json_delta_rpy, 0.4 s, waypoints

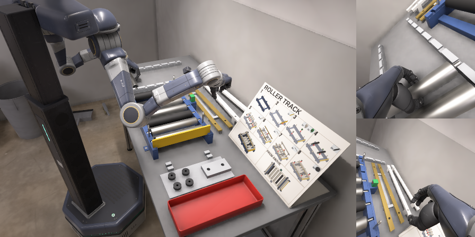R 363 -552 232, 24 5 -97, 95 17 25, 30, tips 15 24 124, 24 69 126, 6 69 125, -10 40 65, -21 39 59. L 462 136 30, -18 10 -98, -85 49 21, 33, tips 15 -22 124, 23 -70 126, 7 -70 125, -10 -41 59, -21 -40 53. Base. Camera -445 -994 794, 61 50 -61, 63 -78 -1

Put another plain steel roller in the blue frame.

{"right": {"position": {"x": -0.2, "y": -0.1, "z": 0.0}, "rotation": {"roll": -0.1, "pitch": 0.0, "yaw": 0.1}, "thumb": {"thumb_x": 0.0, "thumb_y": 0.1, "thumb_z": 0.0}, "index": {"index_x": 0.0, "index_y": 0.1, "index_z": 0.0}, "middle": {"middle_x": 0.0, "middle_y": 0.1, "middle_z": 0.0}, "ring": {"ring_x": -0.1, "ring_y": 0.1, "ring_z": -0.4}, "little": {"little_x": 0.0, "little_y": 0.7, "little_z": -0.8}}, "left": {"position": {"x": -0.3, "y": -0.7, "z": 32.5}, "rotation": {"roll": 0.0, "pitch": -0.1, "yaw": 0.0}, "grip": 0.19, "thumb": {"thumb_x": 2.0, "thumb_y": -25.8, "thumb_z": -7.7}, "index": {"index_x": -1.8, "index_y": 15.8, "index_z": -4.1}, "middle": {"middle_x": -0.6, "middle_y": 13.4, "middle_z": -4.6}, "ring": {"ring_x": 0.0, "ring_y": -1.5, "ring_z": -2.8}, "little": {"little_x": 0.0, "little_y": -1.1, "little_z": -1.5}}}
